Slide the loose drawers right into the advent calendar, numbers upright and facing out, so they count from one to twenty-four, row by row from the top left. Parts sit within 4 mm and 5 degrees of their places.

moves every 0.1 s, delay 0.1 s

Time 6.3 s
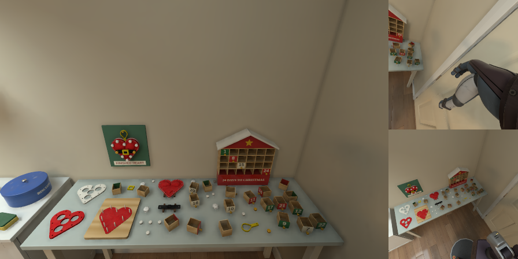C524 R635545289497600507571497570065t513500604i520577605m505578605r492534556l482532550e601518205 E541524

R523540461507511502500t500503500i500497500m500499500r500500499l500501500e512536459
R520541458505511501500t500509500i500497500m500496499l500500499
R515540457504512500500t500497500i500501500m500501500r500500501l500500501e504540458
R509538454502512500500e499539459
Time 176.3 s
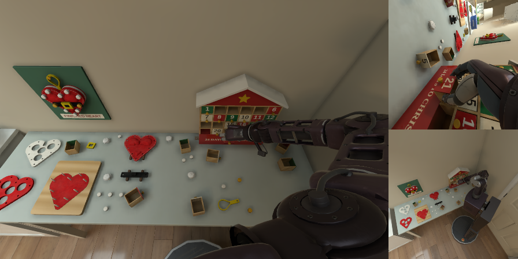C552 R539654366500583556400500499041t512512604i520566605m505566605r492536547l482535543e591570305 E474552

R499499506
R499500505
R500499505
R500499505
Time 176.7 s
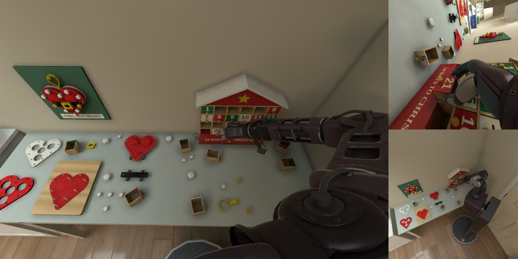C552 R539654368499583556400500499041t512512604i520566605m505566605r492536547l482535543e590571306 E474552

R499499505
R499500505
R499499504
R499499502
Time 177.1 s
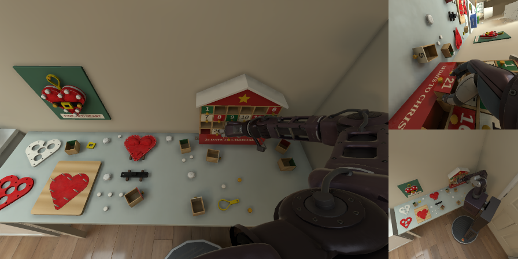C552 R539654370500583556400500499041t512512604i520566605m505566605r492536547l482535543e589571307 E474552

hold
hold
Rt500510499i500495500m500495500
Rt500501500i500499500m500499500
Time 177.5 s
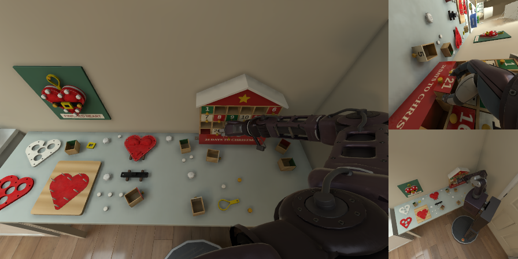C552 R539654371500583556400500499041t512512604i520566605m505566605r492536547l482535543e588571308 E474552

R499500498t500498500i500502500m500502500
Rt500497500i500504500m500504500
R499499496t500491500i500509500m500509500r500500501l500500501
R499499493r500499503l500499503
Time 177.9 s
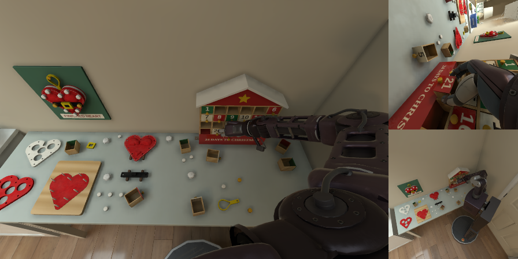C552 R539654371500583556400500499048t512509604i520569605m505569605r492536547l482535543e588571307 E474552

R499499488502500501500t500495500r500498506l501497504
R499500484504500501500i500501500m500501500l500499503
R499500482507500500500r500500503
R499500483510500500500r500501503l500500501
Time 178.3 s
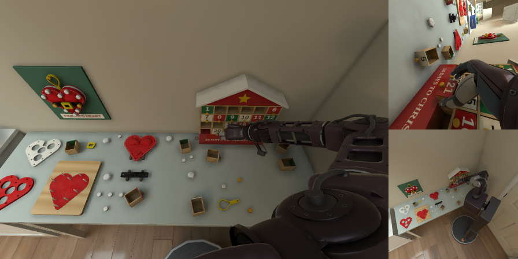C552 R539654366499581559400499499061t512502604i520576605m505576605r492534552l482533547e591572304 E474552

R504501488512501500500r500500503l501499503
R511502493512501500500
R517502498512501500500
R518502501511501499500l500500501
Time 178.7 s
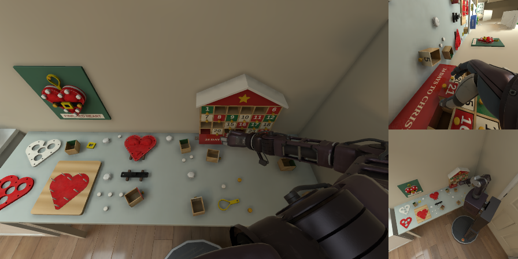C552 R541654362499571571400499500061t512502604i520576605m505575605r492534555l482533549e596579293 E474552

R513501505509501499500
R506500510
R501500513502500500500
R499500515
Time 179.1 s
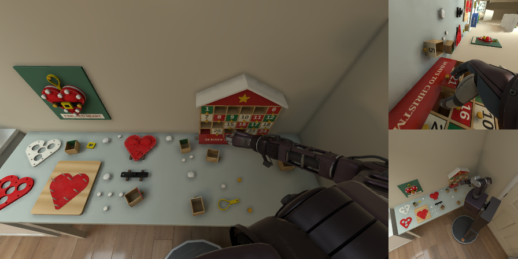C552 R546654365500563577400500500061t512502604i520576605m505575605r492534556l482533550e596586286 E474552

R499500514
R499499513
R499499509
R499499506
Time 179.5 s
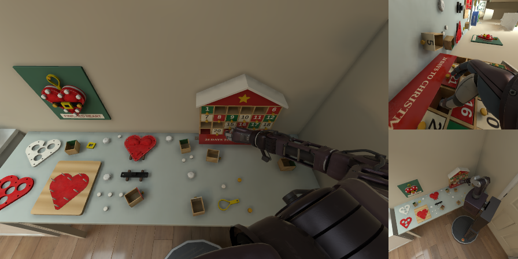C552 R546654371500563578400500500061t512502604i520576605m505575605r492534556l482533550e594586290 E474552

hold
hold
hold
R498500490m499502500
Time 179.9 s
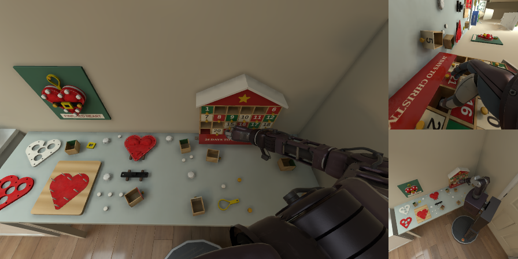C552 R546654372500563578400500500060t512502604i520576605m506574605r492534556l482533550e593586291 E474552

R496500478500499500500
R489500464499493500500
R482500456498486499500
R472500455497478498500m500499500
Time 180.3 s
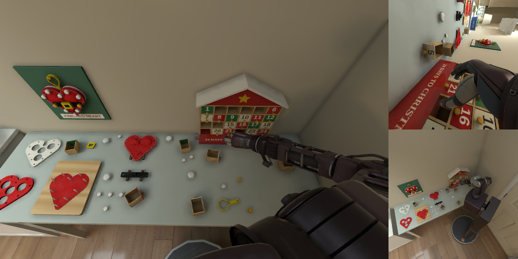C552 R543654362495564577400500494061t512502604i520576605m505576605r492534556l482533550e596585287 E474552

R465501457497473498500
R462502460496471498500
R463502462496471497500
R464501463496470496500
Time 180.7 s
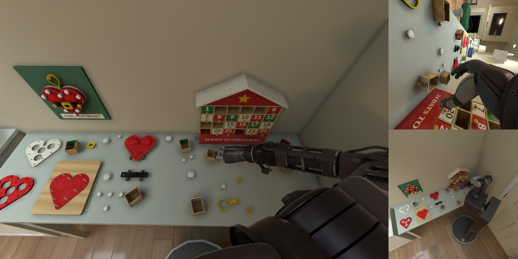C552 R529655344471567568409502459060t512502604i520576605m505575605r492534556l482533550e598580289 E474552

R465501464497470496500
R464502463497470496500
R464502464498471495500
R470501471499474495500
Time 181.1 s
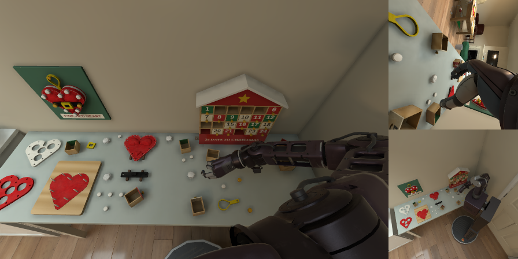C552 R515656328450572549433504426060t512502604i520576605m505575605r492534556l482533550e593578298 E474552

R478501479499478496500
R487500488499483497500
R493500494499489498500
R497500498499494499500
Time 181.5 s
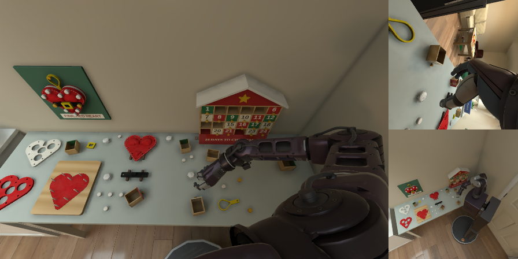C552 R507656320443575534456507410060t512502604i520576605m505575605r492534556l482533550e588581303 E474552

hold
hold
hold
B502500504
B508500517
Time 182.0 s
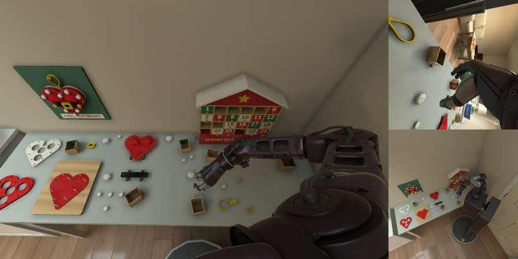C552 R507656320442575531459506409060t512502604i520576605m505575605r492534556l482533550e586581304 E474552

B516500535
B524501551
B529501562
B532501567
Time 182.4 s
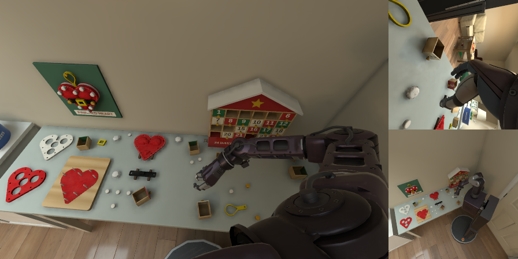C551 R506656321442575531459506409060t512502604i520576605m505575605r492534556l482533550e586581305 E474552

B531501567
B528501560
B522501548
B513500529
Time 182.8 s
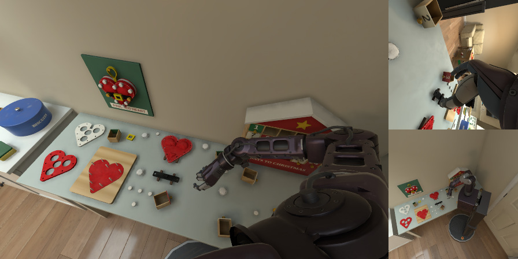C552 R507657320442575531459506409060t512502604i520576605m505575605r492534556l482533550e587581304 E474552

hold
R502498496
hold
hold
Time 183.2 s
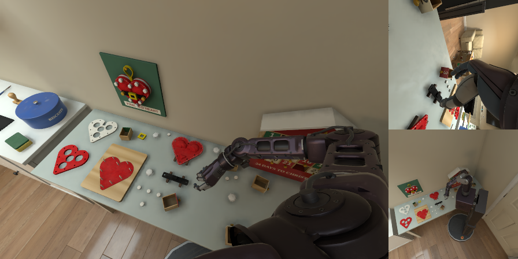C552 R507656320442575531459506409060t512502604i520576605m505575605r492534556l482533550e587581304 E474552

hold
hold
hold
hold
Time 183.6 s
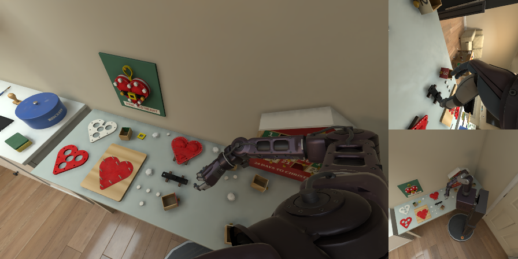C552 R507656320442575531459506409060t512502604i520576605m505575605r492534556l482533550e587581304 E474552

R497502496500495499500
R493505491499490499500
R485511482498485498500
R478516473497482498500
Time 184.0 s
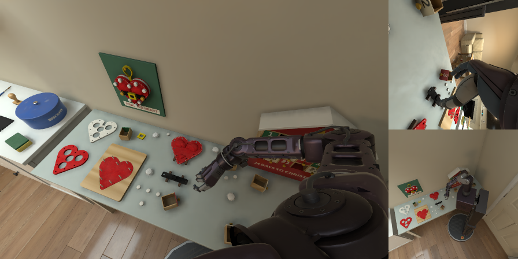C552 R506657319440576527465506406060t512502604i520576605m505575605r492534556l482533550e585582305 E474552

R472517468498478497500
R468513469498475497500
R466505478498474496500
R466497489498474496500
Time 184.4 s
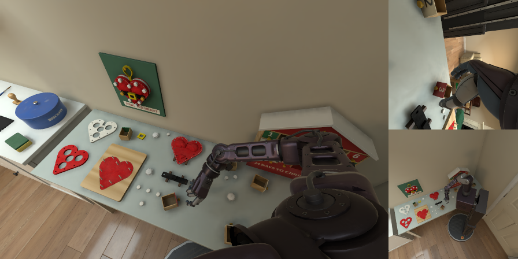C552 R496663307438578507494504400060t512502604i520576605m505575605r492534556l482533550e574591309 E474552

R469490500498476496500
R473488506499480496500
R480495507500487497500
R489506504500493499500
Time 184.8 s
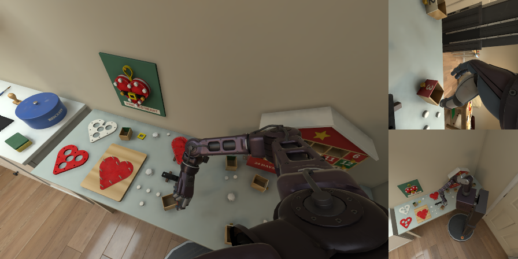C552 R484661304444581485527500404060t512502604i520576605m505575605r492534556l482533550e556594316 E474552

R495510501
R498507500
R499503499
hold
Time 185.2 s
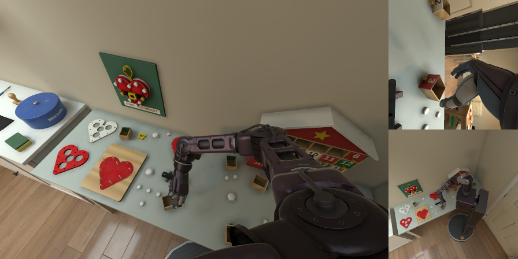C552 R481663305445582481533500406060t512502604i520576605m505575605r492534556l482533550e549595317 E474552

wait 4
R500500499
hold
hold
hold
R500510499
